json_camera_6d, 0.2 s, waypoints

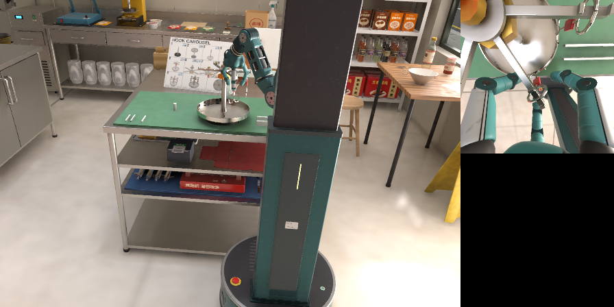R 19 -309 1649, 1 78 63, 82 35 -45, 51, tips 0 -34 153, 30 17 152, -29 17 152. Base. Camera 1558, 4 -87 -49
{"arm": {"position": [0.019, -0.309, 1.649], "rotation": [0.573, -0.520, 0.633, 0.819, 0.353, -0.452], "gripper": 0.051, "thumb": [0.000, -0.034, 0.153], "index": [0.030, 0.017, 0.152], "middle": [-0.029, 0.017, 0.152]}, "base": [0.000, 0.000, 0.000]}

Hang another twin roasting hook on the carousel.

{"arm": {"position": [0.019, -0.336, 1.633], "rotation": [0.575, -0.522, 0.630, 0.818, 0.363, -0.446], "gripper": 0.051, "thumb": [0.000, -0.034, 0.152], "index": [0.030, 0.017, 0.152], "middle": [-0.029, 0.017, 0.152]}, "base": [0.000, 0.000, 0.000]}
